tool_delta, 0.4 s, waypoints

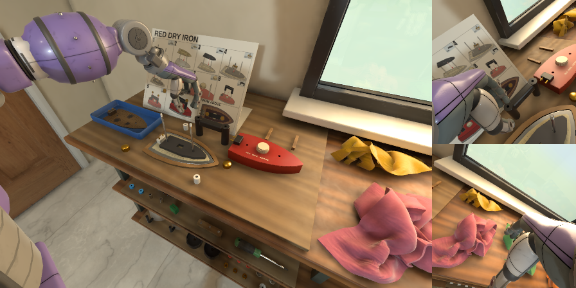R 381 238 49, 0 100 0, 65 0 76, 96, tips 15 -12 123, 21 106 124, 4 106 125, -13 107 122. L -84 311 499, 6 99 -12, -74 -4 -67, 30, tips 15 -23 124, 24 -69 126, 7 -69 126, -10 -40 66. Base. Head 41 43. Camera 456, 0 68 73, 100 0 0

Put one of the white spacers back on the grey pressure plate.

R500500500 L450469515495513533498t500498500i500500500m500500499r500500501 B500500500 E500500
